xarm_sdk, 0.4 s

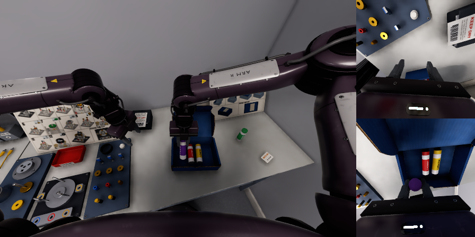R 402 -21 144, -14 0 -99, 1 -100 0, 29. L 424 203 163, 0 -17 -99, 95 -32 6, 60. Base. Head 0 49. Camera 133 2 625, 66 0 -75, 0 -100 0
right.set_servo_cartesian([402.2, -20.9, 144.0, -180.0, 8.0, 0.8])
right.set_gripper_position(224)
left.set_servo_cartesian([424.0, 203.1, 162.5, 176.8, 9.3, 70.8])
left.set_gripper_position(467)
base.move(0.0, 0.0, 0.0)
head.move(0.0, 48.8)

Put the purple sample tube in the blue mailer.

right.set_servo_cartesian([395.3, -19.5, 78.3, -179.7, 7.2, 1.4])
right.set_gripper_position(199)
left.set_servo_cartesian([424.4, 203.0, 162.2, 176.8, 9.3, 70.8])
base.move(0.1, 0.1, 0.0)
head.move(0.0, 48.7)
